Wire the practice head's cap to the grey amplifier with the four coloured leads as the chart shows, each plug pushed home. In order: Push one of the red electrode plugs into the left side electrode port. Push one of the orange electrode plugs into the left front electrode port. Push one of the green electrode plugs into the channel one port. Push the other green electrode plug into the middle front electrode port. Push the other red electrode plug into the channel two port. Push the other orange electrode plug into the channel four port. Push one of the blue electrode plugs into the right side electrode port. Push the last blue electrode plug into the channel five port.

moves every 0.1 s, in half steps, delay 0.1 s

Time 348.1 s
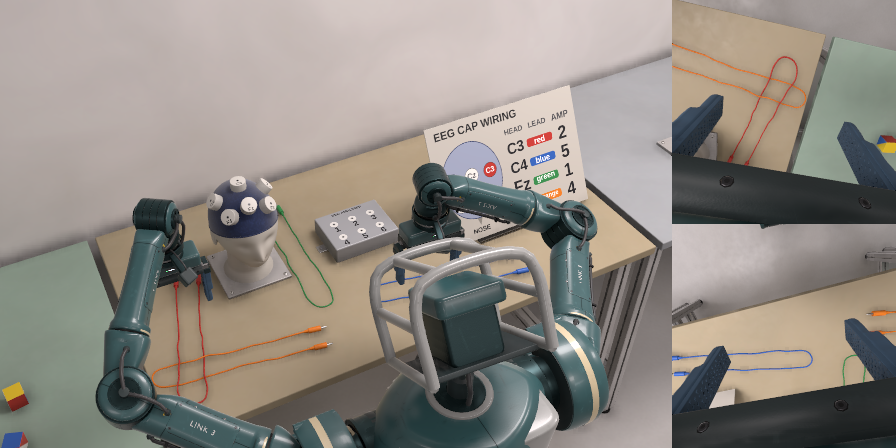C541 R536781537499600500409499459110e603760542 L418773506500600499409499458110e413750439

hold
B504497504
B513490512
B524482523
B532476531
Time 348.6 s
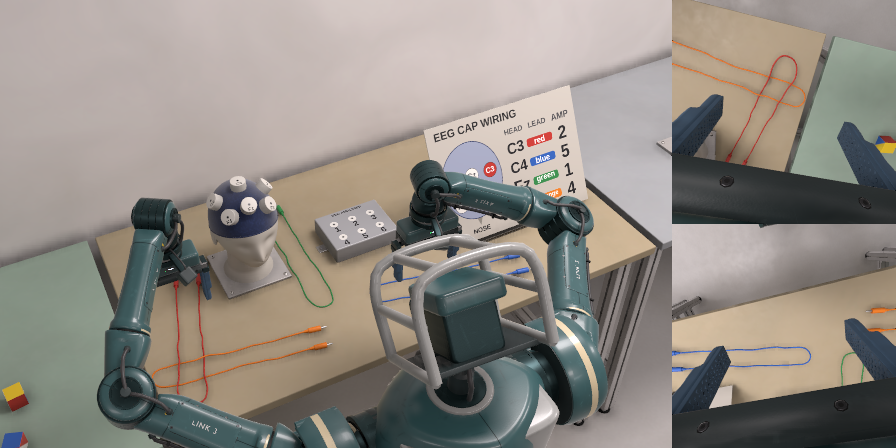C541 R534781540499600501410499457110e602760546 L417772507500600499410500456110e413750439

B535475534
B532477531
B522483523
B510492511
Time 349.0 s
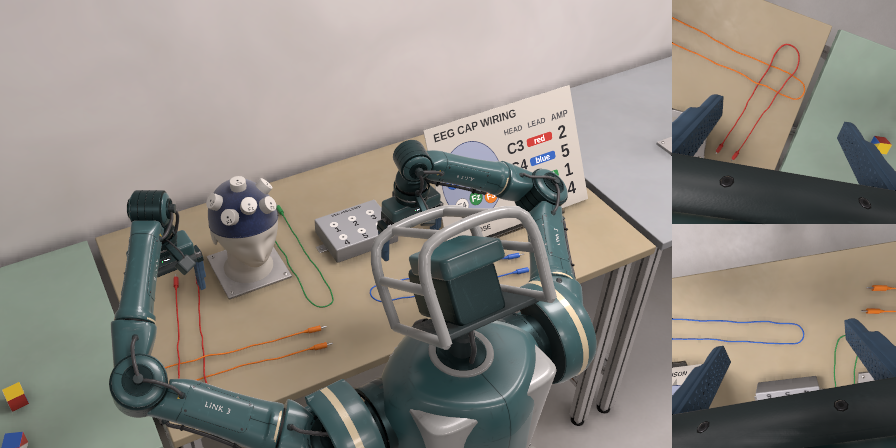C541 R527781558499600500415499448110e593760571 L414773513500600499415499447110e417750445

B506495507
B511490512
B520480522
B526474528
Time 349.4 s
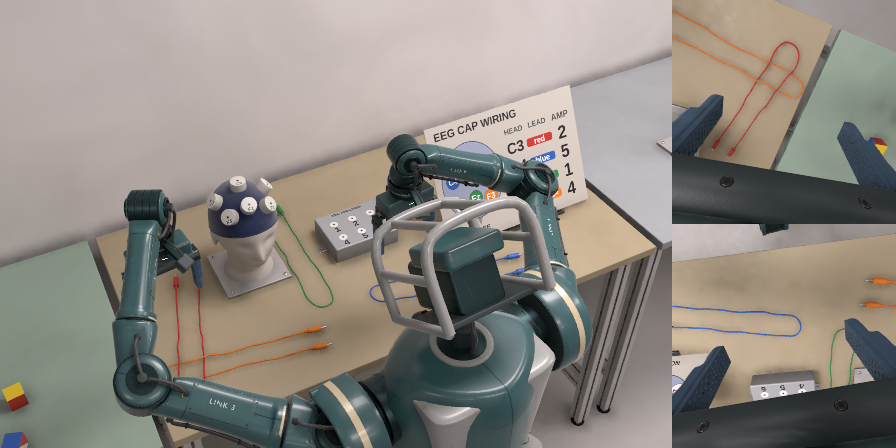C541 R525781561499600500416500446110e591760575 L413773512500600499417500445110e418750445

B528472530
B526474528
B521479522
B512488513
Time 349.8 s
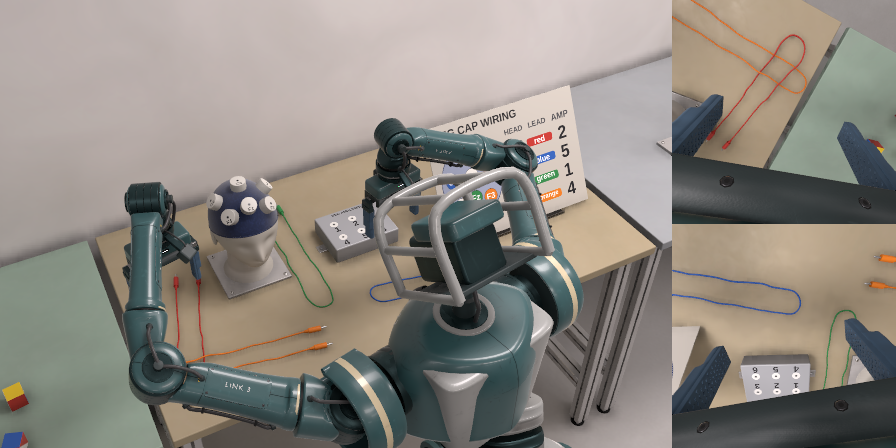C541 R519781575499600500421499439110e584760594 L412773517500600499421499438110e422750450

B506495507
B506493508
B511485515
B518477522
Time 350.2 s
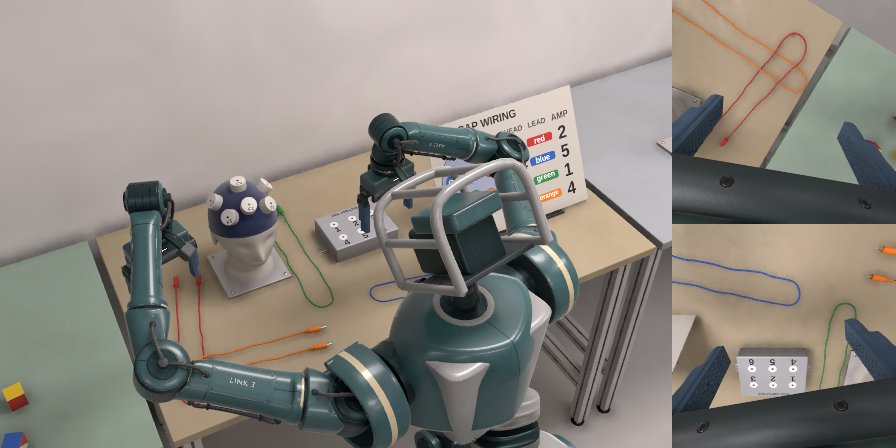C541 R517781580499600500423500436110e580760604 L411773518500600499424500435110e425750452

B523472527
B524471529
B522473527
B517479521
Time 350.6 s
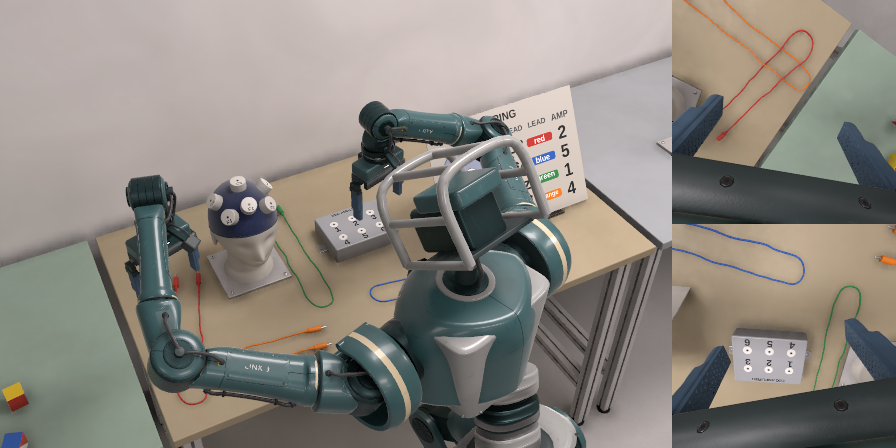C541 R512781590499600500428499431110e574760616 L412773522500600499429499430110e429750456

B510488512
hold
hold
hold
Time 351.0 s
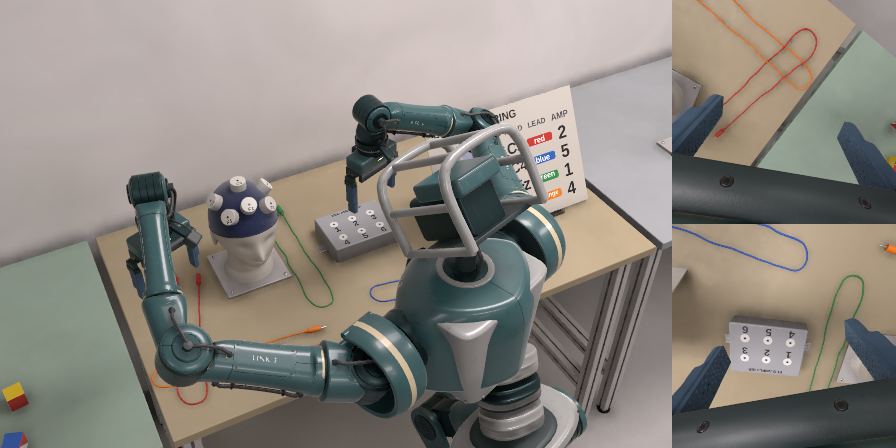C541 R510781595499600500430499428110e570760625 L411773523500600499431499428110e431750459

hold
hold
hold
L499530510507486496460e501504487
L499562521512472493460e498516479
